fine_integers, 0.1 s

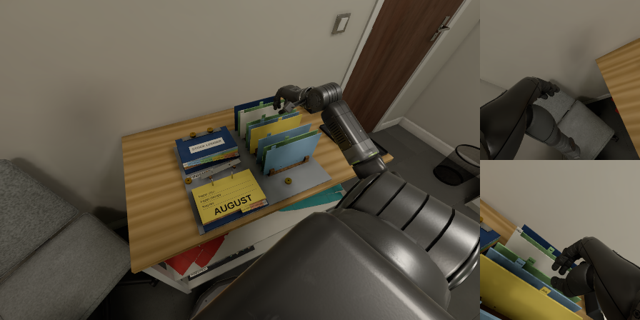R 459 -563 210, 36 -9 -93, 91 -17 37, 8, tips 15 35 125, 24 59 126, 6 58 125, -10 40 66, -22 39 60. L 525 172 441, 0 0 -100, -100 0 0, 96, tips 15 12 123, 21 -106 124, 4 -106 125, -13 -107 122, -28 -104 102. Base. Head -38 50. Camera 53 -49 663, 50 -40 -77, -62 -79 0
45931,-56283,21028,21732,18007,3190,849,1489,3499,12470,2358,5860,12583,590,5837,12485,-995,3983,6561,-2152,3889,5977,52456,17208,44098,-22222,22205,9,9600,1509,1200,12309,2107,-10566,12423,400,-10620,12530,-1251,-10689,12154,-2812,-10439,10221,0,0,0,-6642,8732

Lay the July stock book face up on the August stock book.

44669,-56040,20313,22930,18042,2431,848,1501,3492,12470,2405,5810,12534,529,5769,12526,-998,3990,6565,-2113,3936,5941,52453,17223,44107,-22226,22211,3,9600,1509,1200,12309,2107,-10566,12423,400,-10620,12530,-1251,-10689,12154,-2812,-10439,10221,-3,-18,0,-6636,8728
